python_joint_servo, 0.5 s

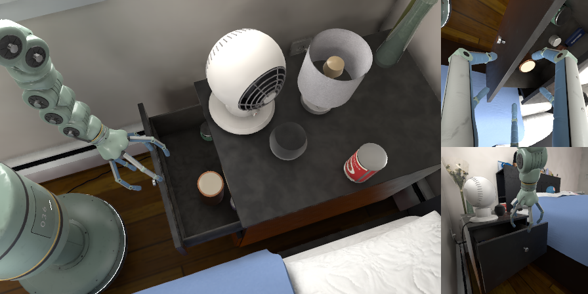R joints -40 18 -5 34 58 -11 13, 432 103 308, 48 -27 -83, 79 -28 55, 128, tips 0 -71 191, 67 -22 191, 41 57 191, -41 57 191, -67 -22 192. Torso joints 47. Camera 577 -292 1373, 8 36 -93, 98 -20 0
arm.servo_j([-0.695, 0.307, -0.081, 0.598, 1.010, -0.189, 0.234])
arm.gripper.move(0.128)
arm.move_thumb(0.000, -0.071, 0.191)
arm.move_index(0.067, -0.022, 0.191)
arm.move_middle(0.041, 0.057, 0.191)
arm.move_ring(-0.041, 0.057, 0.191)
arm.move_little(-0.067, -0.022, 0.192)
torso.move(0.047)

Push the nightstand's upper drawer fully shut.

arm.servo_j([-0.880, 0.378, -0.067, 0.614, 0.882, -0.233, 0.258])
arm.gripper.move(0.129)
arm.move_index(0.068, -0.021, 0.191)
arm.move_ring(-0.042, 0.057, 0.191)
